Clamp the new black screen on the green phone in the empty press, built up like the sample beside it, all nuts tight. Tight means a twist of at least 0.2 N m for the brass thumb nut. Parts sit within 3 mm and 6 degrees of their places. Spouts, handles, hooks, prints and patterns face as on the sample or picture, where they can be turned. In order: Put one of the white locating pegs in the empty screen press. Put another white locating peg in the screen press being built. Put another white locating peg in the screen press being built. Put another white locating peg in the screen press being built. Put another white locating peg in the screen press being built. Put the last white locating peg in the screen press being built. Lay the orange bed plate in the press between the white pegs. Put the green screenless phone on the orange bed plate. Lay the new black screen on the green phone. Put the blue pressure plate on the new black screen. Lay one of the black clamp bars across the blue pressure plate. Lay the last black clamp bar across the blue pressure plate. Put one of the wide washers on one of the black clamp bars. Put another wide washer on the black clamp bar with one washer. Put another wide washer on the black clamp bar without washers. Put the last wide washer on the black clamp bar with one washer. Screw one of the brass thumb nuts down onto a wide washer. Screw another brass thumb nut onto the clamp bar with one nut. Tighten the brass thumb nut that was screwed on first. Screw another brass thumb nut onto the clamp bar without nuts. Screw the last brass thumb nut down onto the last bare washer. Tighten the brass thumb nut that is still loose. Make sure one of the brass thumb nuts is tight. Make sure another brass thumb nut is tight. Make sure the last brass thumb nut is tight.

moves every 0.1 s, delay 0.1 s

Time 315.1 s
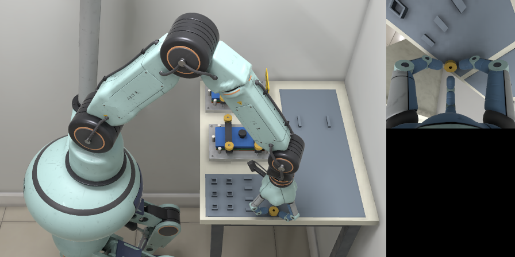C549 R555798430500600500597500526035t500475632i522513633m478513633e500668449

R500507500
R500503500
hold
hold
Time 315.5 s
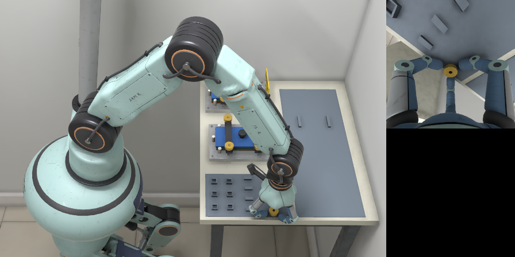C549 R555801430500600500597500526035t500475632i522513633m478513633e502670448

Rt500505501i496497500m504497500
hold
Rt500504500i496497500m504497500
Rt500503500i495498500m505498500
Rt500503500i495498500m505498500
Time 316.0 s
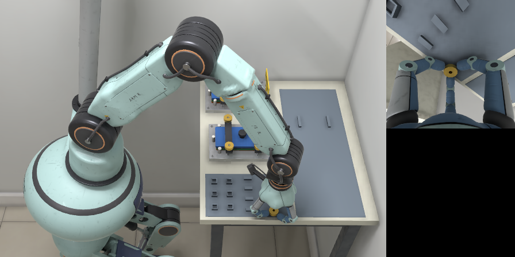C549 R555801430500600500597500526027t500479633i519511633m481511633e502670448

Rt500503500i495498500m502499500
Rt500500499i498499498m502499498
Rt500502497i495497496m506497496
Rt500503497i495497495
